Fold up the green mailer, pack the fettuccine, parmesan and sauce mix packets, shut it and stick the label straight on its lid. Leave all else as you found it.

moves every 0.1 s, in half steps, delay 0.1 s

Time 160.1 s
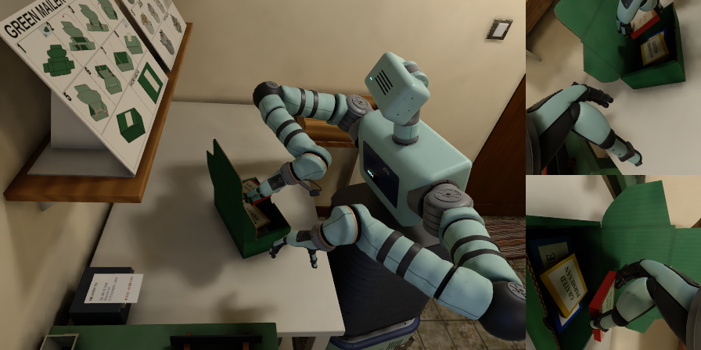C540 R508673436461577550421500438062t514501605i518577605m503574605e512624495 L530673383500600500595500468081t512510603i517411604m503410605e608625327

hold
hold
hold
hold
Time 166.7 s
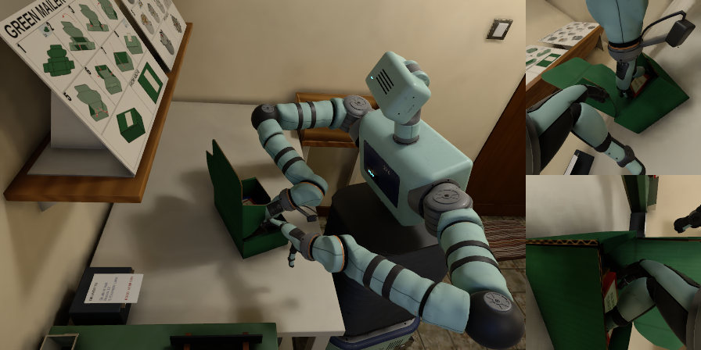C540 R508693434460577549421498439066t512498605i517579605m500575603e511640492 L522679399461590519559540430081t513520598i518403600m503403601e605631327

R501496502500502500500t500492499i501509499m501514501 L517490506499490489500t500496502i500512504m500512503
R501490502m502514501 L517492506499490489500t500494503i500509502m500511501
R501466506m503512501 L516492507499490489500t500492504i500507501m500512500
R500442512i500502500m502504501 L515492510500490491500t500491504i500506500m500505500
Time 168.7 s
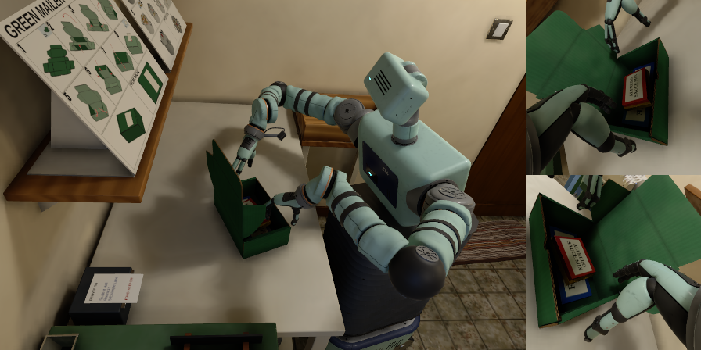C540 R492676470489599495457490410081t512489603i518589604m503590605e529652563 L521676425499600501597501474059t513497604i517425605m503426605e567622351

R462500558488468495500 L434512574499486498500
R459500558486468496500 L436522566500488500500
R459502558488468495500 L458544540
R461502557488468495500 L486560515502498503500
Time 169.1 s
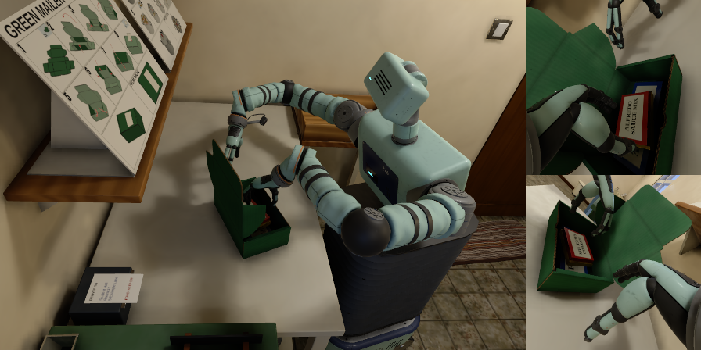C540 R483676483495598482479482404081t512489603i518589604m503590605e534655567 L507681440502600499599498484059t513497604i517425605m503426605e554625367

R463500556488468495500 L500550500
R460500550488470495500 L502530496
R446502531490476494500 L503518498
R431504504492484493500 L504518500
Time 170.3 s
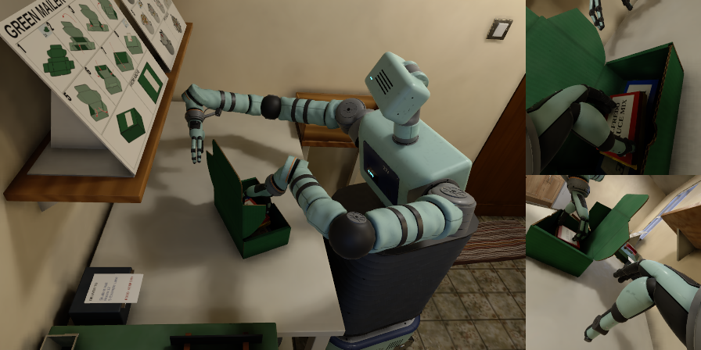C540 R458678489510595469500469405081t512489603i518589604m503590605e518659545 L506690441499600500599501485059t512497605i517425605m503426605e553631368

R509500467498492501500 Lm500498501
R518502442494484501500 Lm501498502
R521504431493482499500 Lt501498501i501500500
R524504436493482499500
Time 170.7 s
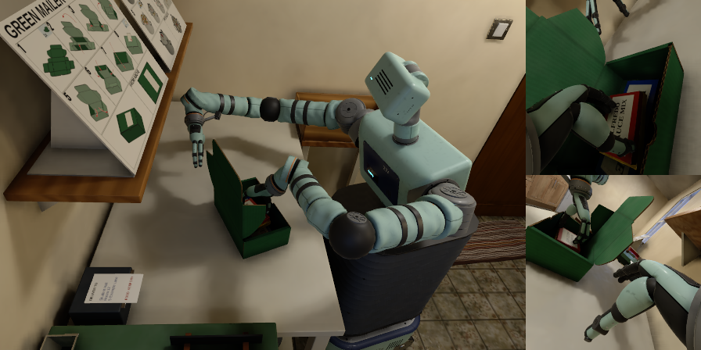C540 R461679480512594467508466406081t512489603i518589604m503590605e516661540 L506690441499600500599501485059t512497604i517425605m503425605e553631368

R524502470494488501500
R525500504495494503500 Lt501497500
R530498520493498508500 Lm500497502
R534500520490500515500
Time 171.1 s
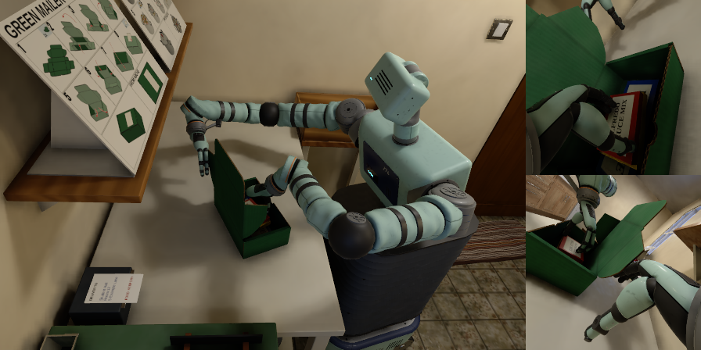C540 R466680475512593464516462409081t512489603i518589604m503590605e519665543 L506690441499600500599501485059t512497605i518425605m503426605e553631368

R541504516486500520500 Lt502497500
R546508508485498522500
R547506494487498521500 Lm501497502
R545502479489498518500 Li499500500
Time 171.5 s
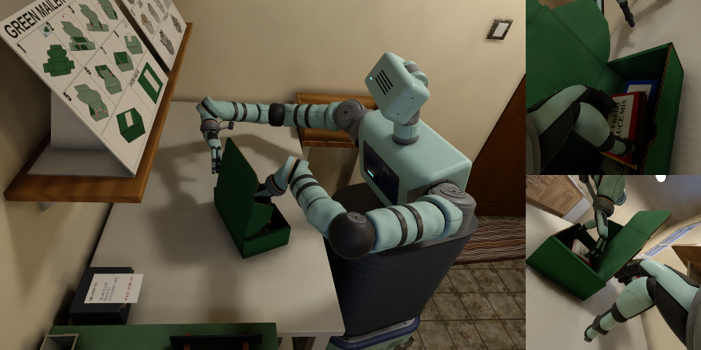C540 R475681477498590456522457412081t512489603i515589604m503590605e528673554 L506690441499600500599501485059t512497604i518425605m503426605e553631368

R536496466493496516500
R524492457494496515500i504502499 Lt502496501
R508492449497498515500i504503499 Lm501496502
R496492449500500516500i503503499
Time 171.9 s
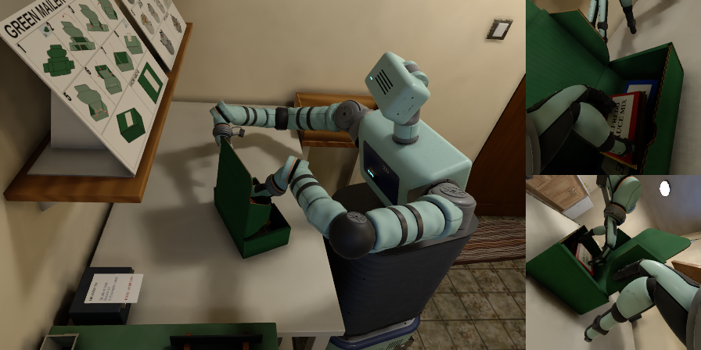C540 R481680470487586451528456415081t512490603i518588604m503586605e529677553 L506690441499600500599501485059t512497604i517425605m503425605e553631368

R487494448501500513500i500501500m501505500
R478496453501500511500m501507499
R474500462501500506500m500507499
R477504472500502504500i499499500m499506499
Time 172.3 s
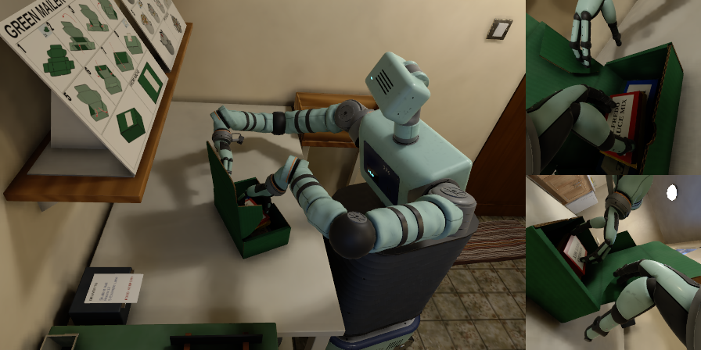C540 R478679461480585451532459415081t512489603i519590604m504587606e526678547 L506690441499600500599501485059t512496605i517425605m503425605e553631368

R487502485m498505499 Lm501497502
R499500498
R515496519500500496500 Lt503497500
R528494537500500491500m497504500
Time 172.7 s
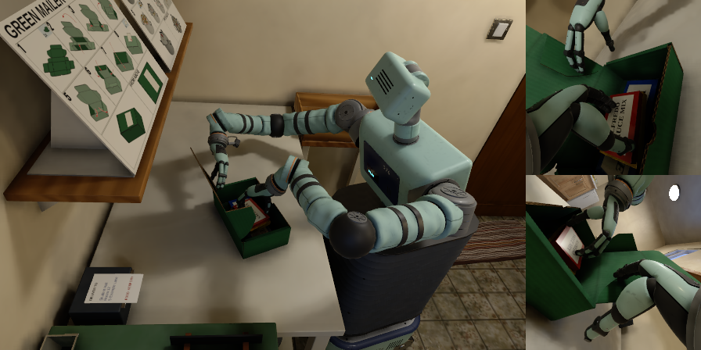C540 R476679459478584451533459415081t512489603i518589604m506591605e525678545 L506690441499600500599501485059t512496605i517425605m503425605e553631368

R527500551500500488500m497501500
R517506559501500486500 Lt502497500
R500506562500500484500m498498500
R487506558501500486500m499498501
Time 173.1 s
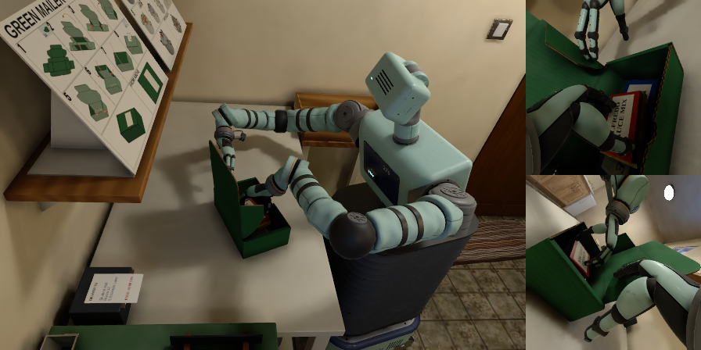C540 R481680470485586451529456415081t512489603i518589604m502593604e530677554 L506690441499600500599501485059t513496604i517425605m504425605e553631368

R487504535m501497501
R494500510501500497500 Lm500497502
hold
hold
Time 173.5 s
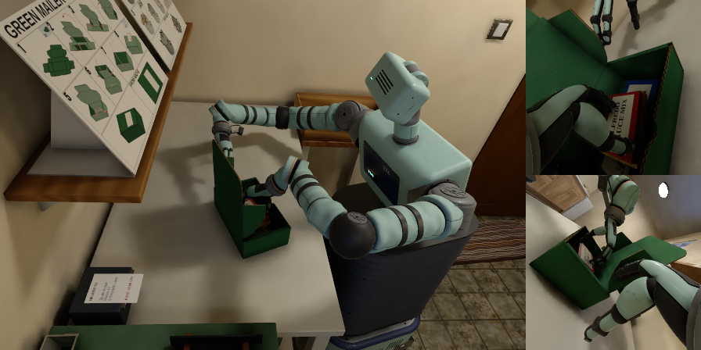C540 R479681476490586451527455415081t512489603i518589604m503591605e531676556 L506690441498600500599502485059t513496604i517425605m504425605e553631368

hold
Rm500499500
R499500498
R499502498
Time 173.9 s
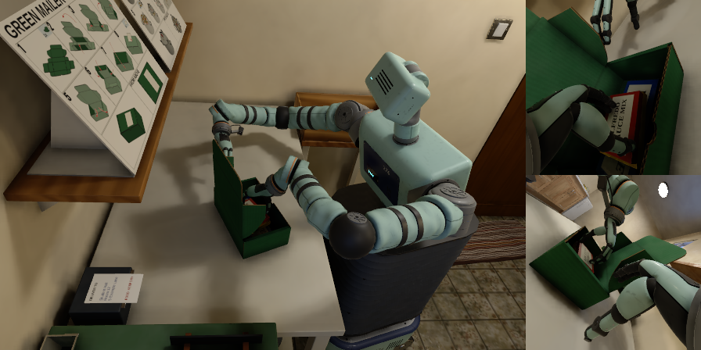C540 R479681476490586451527455415081t512489603i518589604m503590605e531676556 L506690441498600500599502485059t513496604i517425605m504425605e553631368

R499502498 Lt502497501
hold
hold
hold
R483484494511508496500
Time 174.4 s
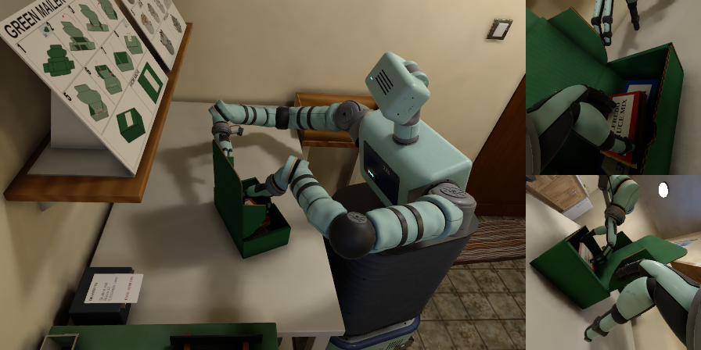C540 R479681476490586451527455415081t512489603i518589604m503590605e531676556 L506690441499600500599501485059t513496605i517425605m504425605e553631368

R466468489524518493500 Lm500496501
R463462487528522493500
R462464485528524493500
R463464484528524493500 Lt502498500
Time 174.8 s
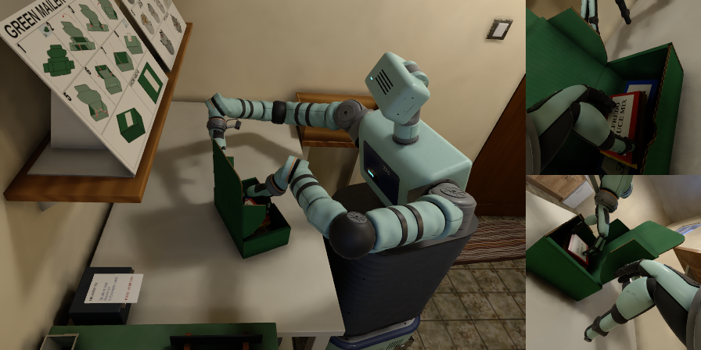C540 R472675475489594467513469406081t512489603i518589604m503590605e523664552 L506690441499600500599501485059t513496605i517425605m503425605e553631368

R465466483527522491500
R469468478527522491500
R475468473527524491500 Lt502498500
R481470467527524491500
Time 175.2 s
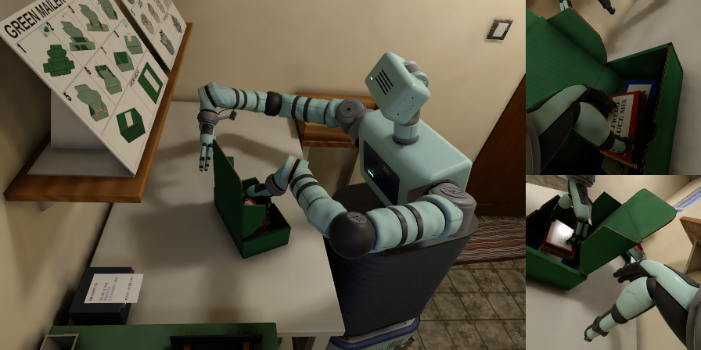C540 R465669471493599489495489401081t512489603i518589604m503590605e516652543 L506690441499600500599501485059t513496605i517425605m503425605e553631368

R487474461527522491500
R491476459527522491500 Lt502498500
R493478456526522490500
R496478452526522490500
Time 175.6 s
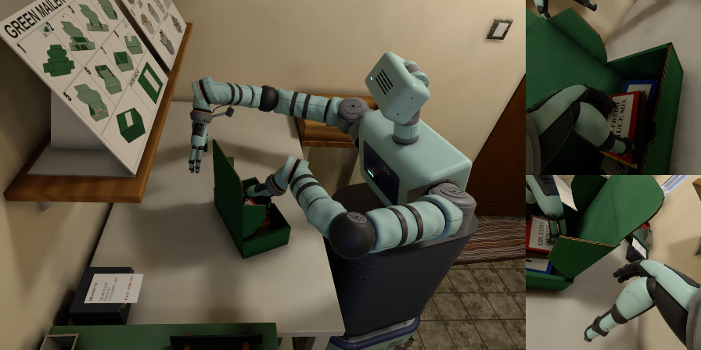C540 R462664465499600508480508402081t512489603i518589604m503590605e512644533 L506690441499600500599501485059t513496604i517425605m503425605e553631368

R499478445526520490500
R508482433521516493500 Lm500497502
R520488422514512497500
R529494417508506498500
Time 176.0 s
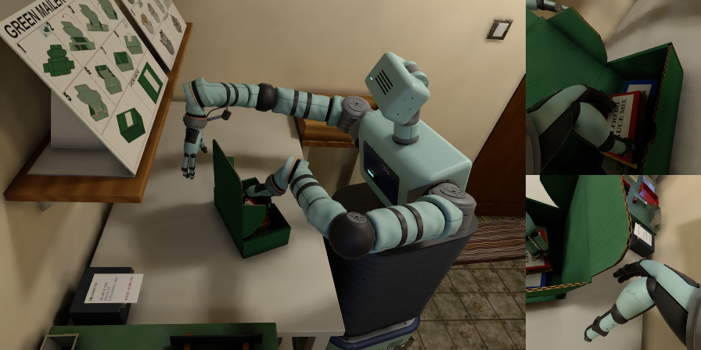C540 R463659451511596527466529410081t512489603i518589604m503590605e509633511 L506690441499600500599501485059t513496604i517425605m503425605e553631368

R534498421
R537500440
R540500461498502501500
R540504482503510498500 Lm500497502
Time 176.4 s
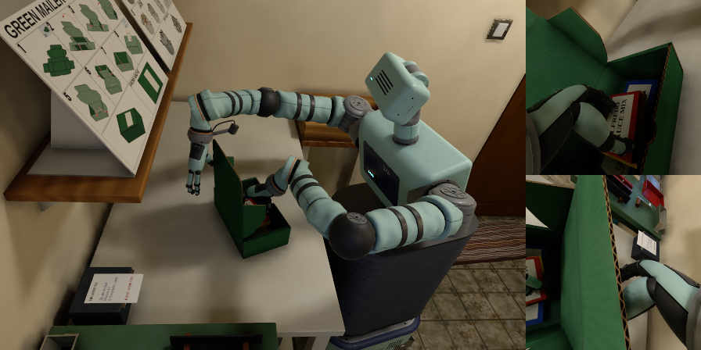C540 R471659436512595530465532412081t512489603i518589604m503590605e510632503 L506690441499600500599501485059t513496604i517425605m504425605e553631368

R539512496509518495500
R537518500510522494500t501500500
R536520498509524492500
R537526497511526491500 Lt502499501
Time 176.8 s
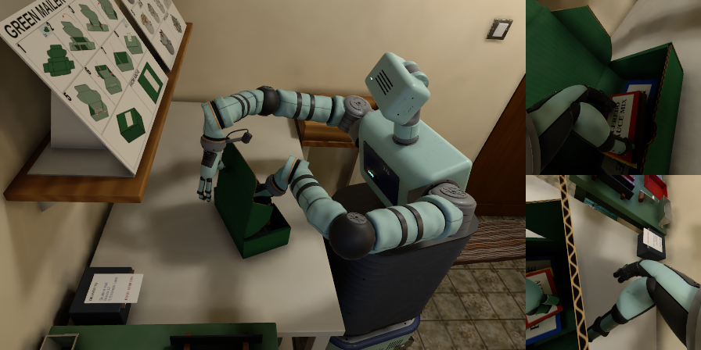C540 R480662434519592533454538420081t511490603i518589604m503590605e510631504 L506690441499600500599501485059t513496604i517425605m504425605e553631368

R535530496511526491500t503499500
R521518497509518495500t504499500 Lm500497502
Rt505499500
Rt506499500 Lm500497502
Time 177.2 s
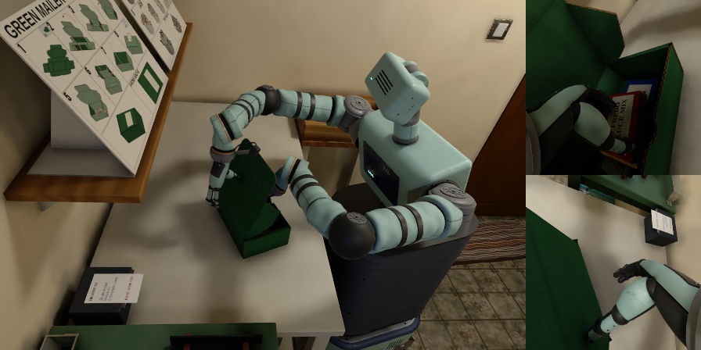C540 R486667434528589536444546431081t510490603i518589604m503590605e510630503 L506690441499600500599501485059t513496605i517425605m504425605e553631368

Lt501499500
Rt505499500
hold
hold
R500500500t504499500 L508500498502504503500i500502500m500499501
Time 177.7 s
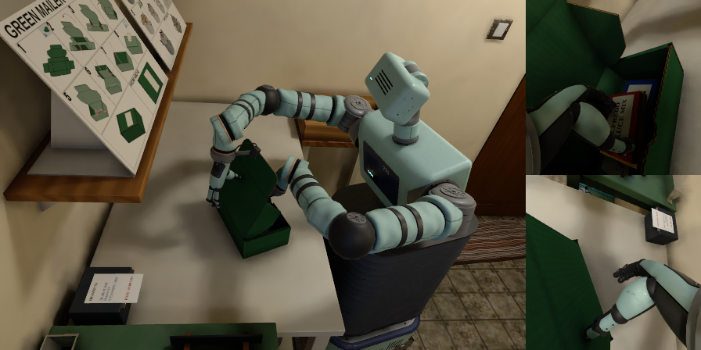C540 R486667434529589536445546431081t513490603i518589604m503590605e510630503 L506690441499600500599501485059t513496605i517425605m504425605e553631368

R500502500 L515482498502510512500t500495500i500506500m500505500
R502500499500502500500 L525466504503514514500m500504499
L539456508504518511500i500506500m500505499
R507496501500502500500t502501500 L548460512502522508500t499496500i500505500m500505500
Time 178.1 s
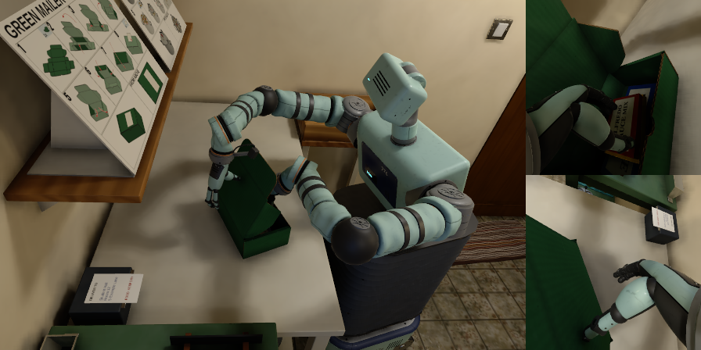C540 R485667433529588536444547431081t515489603i518589604m503590605e510630503 L510684442489599503596511475050t513492605i517431605m504429605e555629363

R504498500t501500500 L549466514501524502500i500505500m500505500
R502502499500502500500 L550476515499526498500t500496500i500505500m500505500
R502504499500504500500 L554484518497530495500t500496500i500505500m500505500
R508508502502508499500t500501500 L557492520493532495500t500496500i500505500m500505500e505486497
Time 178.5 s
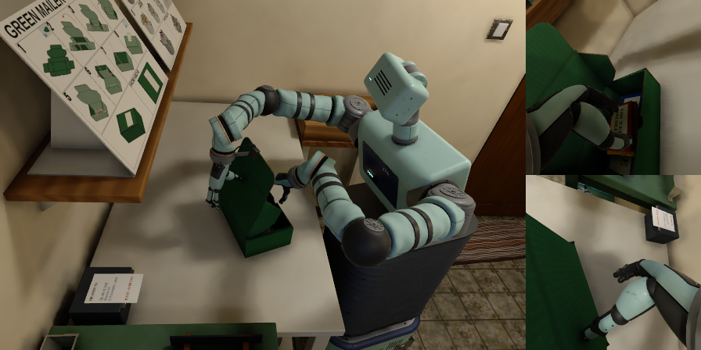C540 R486667433530588536444547432081t514488603i518589604m503590605e510630502 L520679445489599505590512459041t513488605i517436605m504434605e558626360

R515514506503512498500 L558498522489532497500t500496500i500505500m500505500
R516518507503514498500 L558500525486532496500t500496500i500505500m500505500
R517520506502514496500t501502501 L553502525487532498500t500495500i500505500m500505500
R515520506504514495500 L545502523490532499500t500495500i500505500m500505500
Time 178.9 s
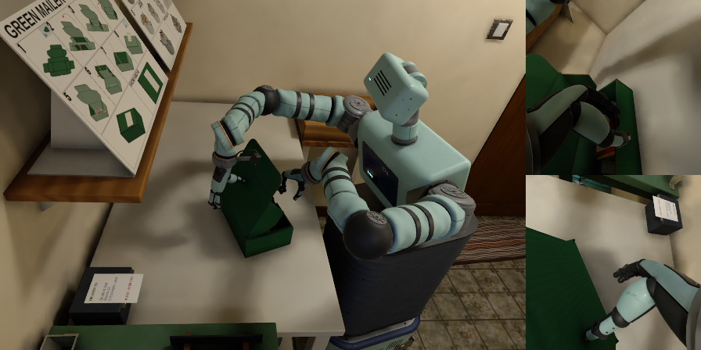C540 R489671434536586535438550440081t512488603i518589604m503590605e510630503 L534679450491600497576505435028t513483605i517443605m504441605e557622363

R512520505504514495500t502503501 L540500521491532500500t500495500i500505500m500505500
R514520504504514495500 L535500521493532504500t500495500i500505500m500505500
R515518506502514496500 L533500522493532504500t500495500i500505500m500505500
R519514505502514499500t503503501 L532500523493532504500t500495500i500505500m500506500
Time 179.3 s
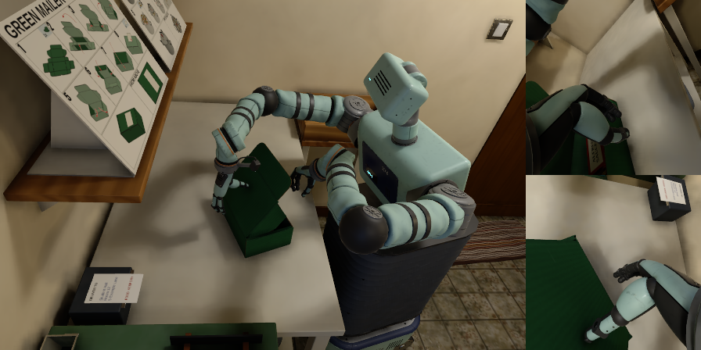C540 R491675435543584534435555448081t512489603i518589604m503590605e510631504 L541679454488599494557502418016t513477605i517449605m504447606e556622365

R523508508499514503500 L528500521493532504500t500494500i500505500m500506500
R520508507491510512500t504503501 L514498513494520506500t500494500i500505500m500506500
R515512506483504523500 L500494504497506506500t500494500i500505500m500506500
R510516506481500527500t503503500 L493494504497500506500t500494500i500505500m500506500
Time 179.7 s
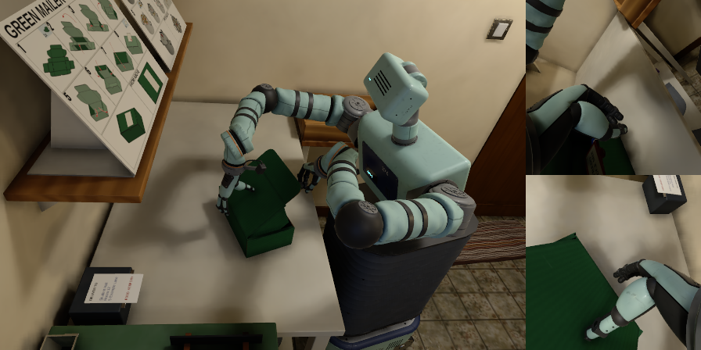C540 R495678436538589526427546450081t513490603i518589604m503590605e509632510 L544679457483598491544500410003t513471605i517455606m504454606e555622368

R508522507481500527500t502504500 L492494502497500506500t500494500
R508530507482500529500 L492496502497500506500m500501499
R510530506481500527500t502504501 L492496502497500506500t500493498i500505499m500502499
R506518503487500517500t501502500 L496496500t501490496i500507497m500503498
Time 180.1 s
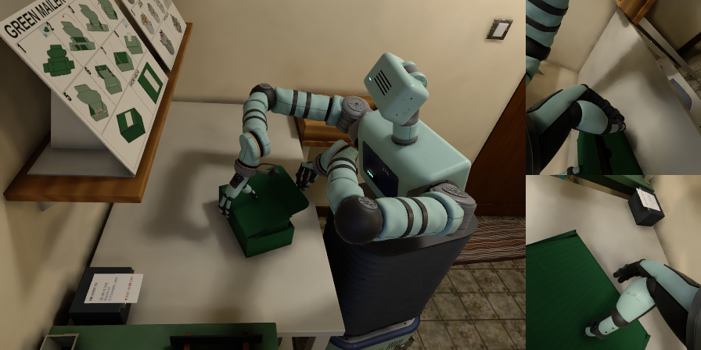C540 R496684437519597513420523445081t515492603i518589604m503590605e509637519 L542678458478597489544500410000t513466605i518457606m504458605e554621370

R503506501t499502500 Lt501492497i500506498
Lt501497499i500501500m500501500
hold
Rt498502501
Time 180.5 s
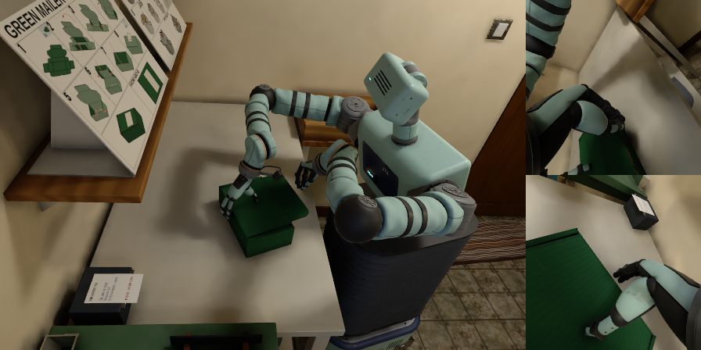C540 R496685437517598511419520445081t515492603i518589604m503590605e509638520 L542678458477597489544500410000t512466605i518458605m504459605e554621370

Rt498502500 Lt500497499
L502498499
Rt498503500 L503496498
Rt497503501 L503496498
Lt501496499i499502499
Rt498502500
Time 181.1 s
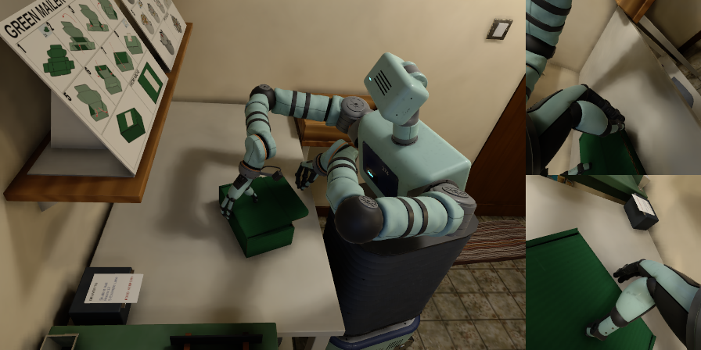C540 R496685437517598511419520445081t514492603i518589604m503590605e509638520 L542678457477597489544500410000t512466605i518458605m504459605e554620369

Rt498502500
Lt501496499i500501500
hold
Li501500500
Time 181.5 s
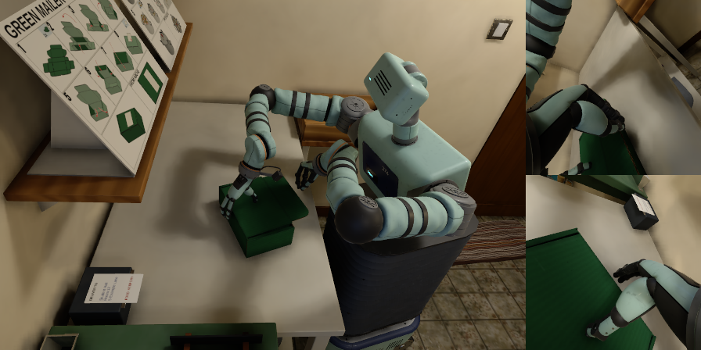C540 R496685437517598511419520445081t513492603i518589604m503590605e509638520 L542678457477597489544500410000t512467605i517459605m504459605e554620369

hold
Lt500497499
Rt498502500
Lm500500499
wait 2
R509500504498502505500 L489500488
R519504510493504511500 L468500472499504503500t501496498
R521504509493504511500 L468512472499506503500
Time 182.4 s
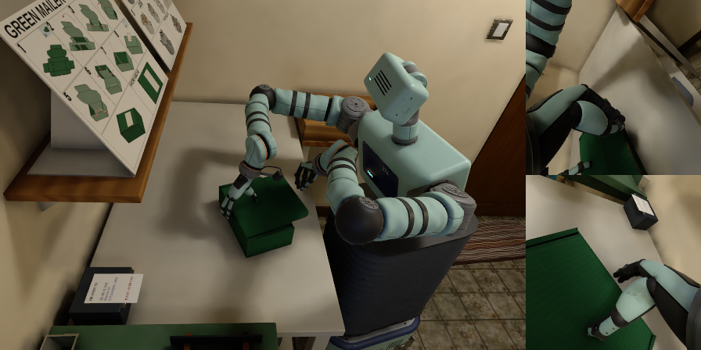C540 R497686438514599510418517446081t512494603i518589604m503590605e509638522 L540678455477597489543500410000t512466605i518459605m504459604e556622366

L485530486i499501499m500501500
Rt502499501 L496538498t501495499
L500538500500500500500
Rt504499501 L501536502t501495499
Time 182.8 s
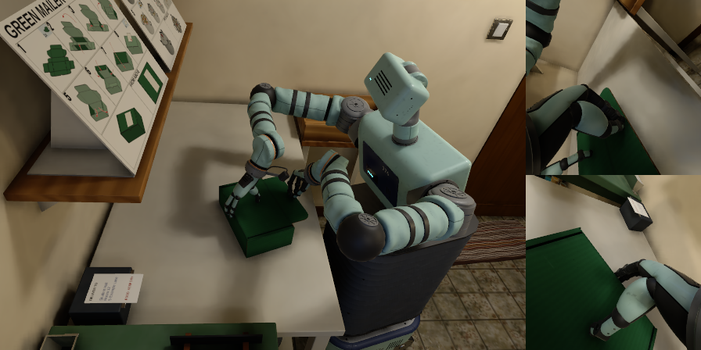C540 R498685438512599507417514446081t510495603i518589604m503590605e509637523 L536685453476597489541500409000t512466604i518460605m504459605e555629364

Rt504499500 L501536502t502490497i500504498m500502499
Rt505499500 L502536499t503486495i500507497m500504498
L502536499
Rt506499500 L500534500t502489496i499503498m500500501
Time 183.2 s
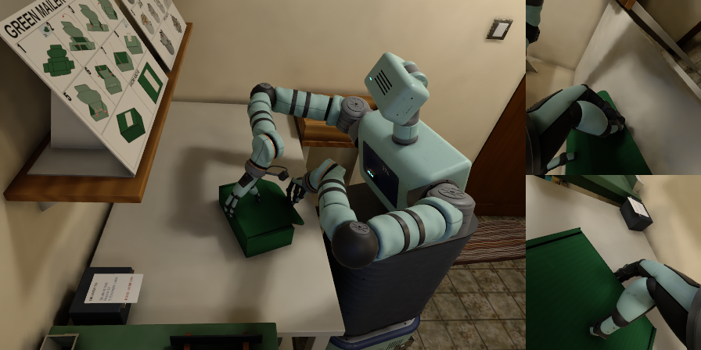C540 R498685438512599508417514446081t511495603i518589604m503590605e509637522 L536692453476596489541500409000t511465604i519462604m503461603e554636364

L499532498t502490497
Rt506499500 L498530497
Rt507499500 L496530498t502490497i499502499
R504504500502502499500 L496518498t502493498i499500500m500499501
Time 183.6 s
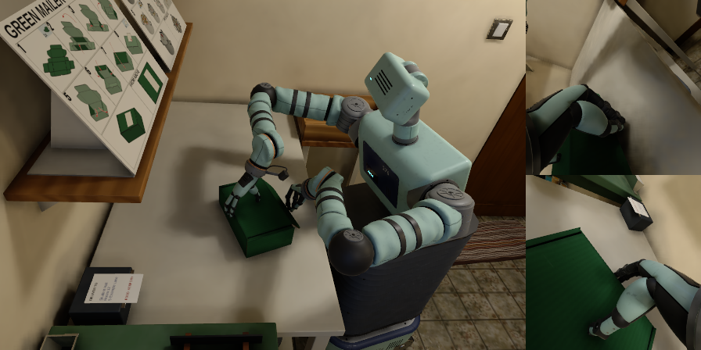C540 R498685438512599508417514446081t511495603i518589604m503590605e509637523 L536699453476596489541500409000t511466605i518462604m503461604e554642364

R504502500505502493500t507499500 L496504498
R501496497507500487500 L496496498i500501500
R501490497510500485500 L496492498t502497499i501499500m500499500
R501490497510500485500t498498501i500498501 L495492496
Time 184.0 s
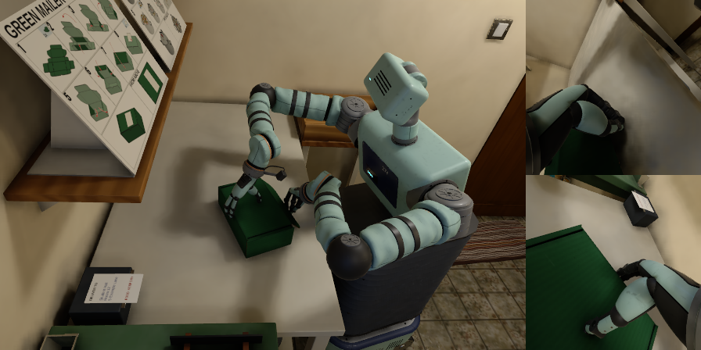C540 R499685438520597512418524447081t518494603i518591603m503590605e509636520 L535701452476597489541500409000t511466605i517459605m503460605e554642364

R499490498510500485500t495497500 L493492495t501497499
R499490498512500484500t495497500i500495502 L487488493t501496498i500502499m500501499
R498490497511500482500 L483482491
R498490497509500483500i500493503m501496501 L483478491t501496499m500501500
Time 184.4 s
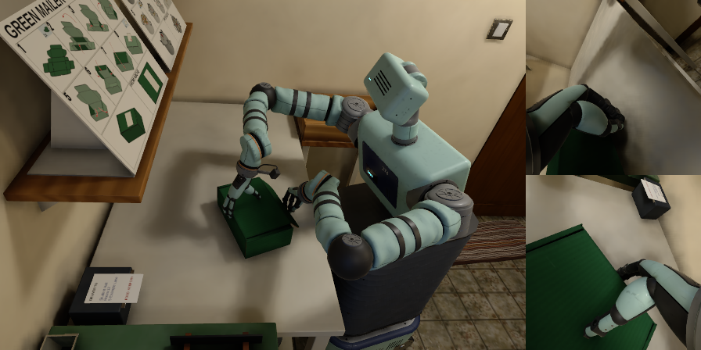C540 R498683438532593520422538450081t513490603i518593603m503592605e509634515 L533699451476597489541500409000t512465604i518458605m504459605e554640363

R498492497509500488500i500493502 L487478493
R498494497508500491500i500492502 L488478495
R501494497506500490500m500496500 L490478494
R502494499506500490500i500492502 L491476496
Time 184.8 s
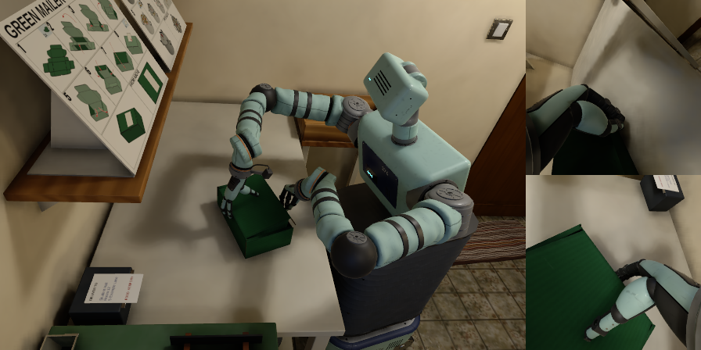C540 R497682437541588526426548453081t513490603i518590603m504591605e509633511 L530695450476597489541500409000t512465604i519458605m504459605e555636362

R500492500507500492500i500491503 L494476497
R499492498507500492500i500490503m500497500 L495474496
R499494498506498490500i500489503 L496472498
R501494497504500491500i499488503 L496474498
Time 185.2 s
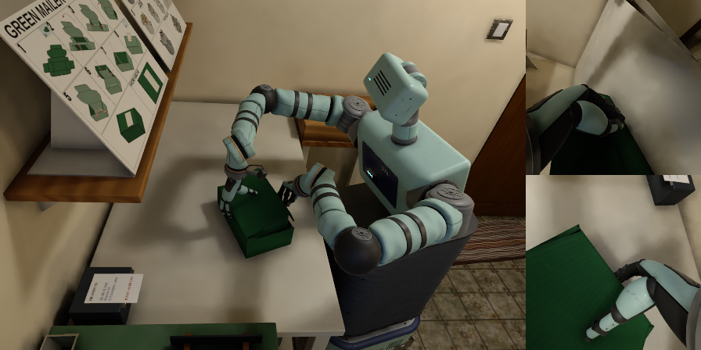C540 R496681437547583530430556455081t513490603i518588604m504588605e509632507 L529691449476597489541500409000t512465604i519458605m504459605e556632361

R502494499504500495500i499488503m500501501 L496474498
R503496501502500496500i499488502m500502500 L497474499
R503496501502500496500m500502500 L499476498
L500480500
